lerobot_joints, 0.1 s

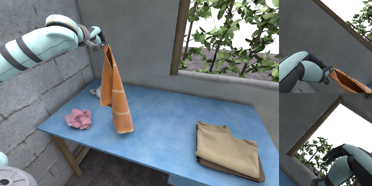R joints 29 62 -14 119 51 -43 52, 538 -233 1227, 62 35 -70, 69 19 70, 47, tips 13 9 105, 18 69 105, 3 69 105. L joints 41 93 -14 112 68 -70 74, 523 419 1353, 59 12 -80, -78 -17 -60, 0, tips 26 -48 99, 16 -46 105, 4 -31 98. Torso joints 367. Base. Head 26 34. Camera 85 39 1515, 73 36 -58, 43 -90 -1
{"right_j1.pos": 29.0, "right_j2.pos": 62.2, "right_j3.pos": -14.4, "right_j4.pos": 118.9, "right_j5.pos": 50.5, "right_j6.pos": -43.2, "right_j7.pos": 51.8, "right_grip.pos": 58, "right_thumb_x.pos": 12.6, "right_thumb_y.pos": 9.5, "right_thumb_z.pos": 104.5, "right_index_x.pos": 17.8, "right_index_y.pos": 68.7, "right_index_z.pos": 105.0, "right_middle_x.pos": 3.3, "right_middle_y.pos": 69.0, "right_middle_z.pos": 105.1, "left_j1.pos": 41.4, "left_j2.pos": 92.5, "left_j3.pos": -14.0, "left_j4.pos": 112.4, "left_j5.pos": 68.3, "left_j6.pos": -69.5, "left_j7.pos": 73.8, "left_grip.pos": 0, "left_thumb_x.pos": 26.0, "left_thumb_y.pos": -47.7, "left_thumb_z.pos": 98.7, "left_index_x.pos": 16.4, "left_index_y.pos": -45.7, "left_index_z.pos": 105.5, "left_middle_x.pos": 4.2, "left_middle_y.pos": -31.2, "left_middle_z.pos": 98.5, "t1.pos": 366.8, "forward.pos": 0.0, "left.pos": 0.0, "turn_left.pos": 0.0, "pan.pos": 25.8, "tilt.pos": 34.4}

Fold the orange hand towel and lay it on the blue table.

{"right_j1.pos": 29.0, "right_j2.pos": 62.2, "right_j3.pos": -14.4, "right_j4.pos": 118.9, "right_j5.pos": 50.5, "right_j6.pos": -43.1, "right_j7.pos": 51.7, "right_grip.pos": 58, "right_thumb_x.pos": 12.2, "right_thumb_y.pos": 9.1, "right_thumb_z.pos": 104.4, "right_index_x.pos": 17.8, "right_index_y.pos": 68.9, "right_index_z.pos": 104.8, "right_middle_x.pos": 3.3, "right_middle_y.pos": 69.1, "right_middle_z.pos": 105.0, "left_j1.pos": 46.4, "left_j2.pos": 90.6, "left_j3.pos": -15.9, "left_j4.pos": 115.5, "left_j5.pos": 69.1, "left_j6.pos": -76.2, "left_j7.pos": 77.9, "left_grip.pos": 0, "left_thumb_x.pos": 19.7, "left_thumb_y.pos": -72.0, "left_thumb_z.pos": 80.4, "left_index_x.pos": 15.5, "left_index_y.pos": -17.4, "left_index_z.pos": 88.2, "left_middle_x.pos": 4.2, "left_middle_y.pos": -31.1, "left_middle_z.pos": 98.5, "t1.pos": 366.8, "forward.pos": -0.1, "left.pos": 0.1, "turn_left.pos": 0.0, "pan.pos": 25.6, "tilt.pos": 34.3}
